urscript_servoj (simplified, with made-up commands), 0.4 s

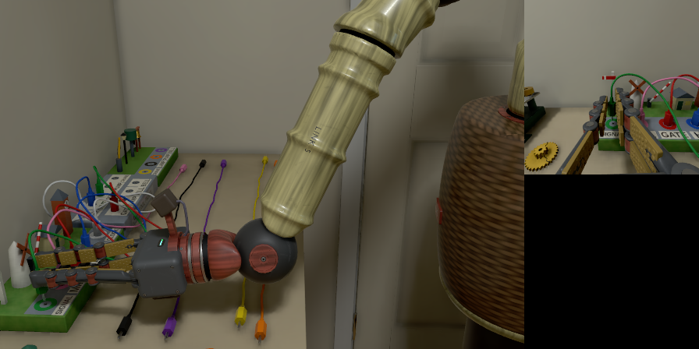R joints -39 32 87 31 -147 58 -16, 726 390 76, 98 18 -11, 19 -98 1, 13. Torso joints 251. Base. Camera 342 902 433, 19 -91 -36, -98 -20 -1
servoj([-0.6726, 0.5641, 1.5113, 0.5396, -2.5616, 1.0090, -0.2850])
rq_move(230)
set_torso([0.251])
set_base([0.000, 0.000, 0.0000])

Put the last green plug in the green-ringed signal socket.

servoj([-0.6720, 0.5989, 1.5004, 0.5249, -2.5656, 1.0158, -0.2788])
rq_move(254)
